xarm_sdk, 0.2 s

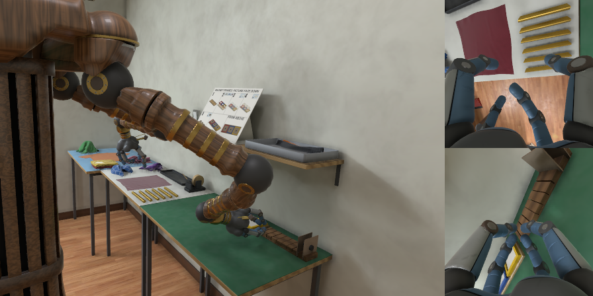R 732 -241 77, 91 -21 -36, -25 40 -88, 18, tips 0 -19 179, 19 0 179, 0 19 179, -19 0 178. L 543 629 195, 30 17 -94, 49 -87 0, 123, tips 0 83 179, 70 0 179, 0 -60 179, 13 0 156. Base. Camera -209 -1042 627, 65 74 -17, 76 -65 5
right.set_servo_cartesian([732.3, -241.0, 76.5, -112.0, 17.9, -110.2])
right.set_gripper_position(79)
right.move_thumb(0.0, -18.8, 178.6)
right.move_index(18.8, -0.1, 178.7)
right.move_middle(-0.3, 18.9, 178.6)
right.move_ring(-19.1, 0.0, 178.5)
left.set_servo_cartesian([542.7, 628.5, 195.2, 180.0, -20.1, 29.4])
left.set_gripper_position(535)
left.move_thumb(0.0, 82.6, 179.1)
left.move_index(69.7, 0.2, 178.7)
left.move_middle(-0.2, -59.9, 179.2)
left.move_ring(13.0, 0.0, 156.2)
base.move(0.0, 0.0, 0.0)

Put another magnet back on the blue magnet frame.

right.set_servo_cartesian([728.6, -273.1, 74.4, -111.5, 22.7, -112.1])
right.set_gripper_position(80)
right.move_thumb(0.0, -18.9, 178.6)
right.move_index(18.7, 0.0, 178.7)
right.move_middle(-0.1, 19.2, 178.1)
right.move_ring(-19.5, -0.3, 178.7)
left.set_servo_cartesian([542.8, 628.4, 195.3, 180.0, -20.1, 29.4])
left.move_thumb(0.0, 82.6, 179.2)
left.move_index(69.8, 0.2, 178.6)
left.move_middle(-0.2, -59.7, 179.2)
left.move_ring(13.2, 0.0, 155.9)
base.move(0.1, 0.1, 0.0)
